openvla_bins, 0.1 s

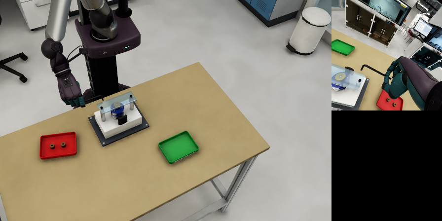R -323 -23 1277, 17 64 75, 37 67 -65, 0, tips 19 38 105, 19 52 107, 7 45 62, -10 43 56, -22 41 51. Base. Camera 1255, 5 -60 -80

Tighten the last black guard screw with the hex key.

136 132 125 128 109 106 1 128 128 128 128 128 128 128 128 128 128 128 128 128 128 128 128 128 128
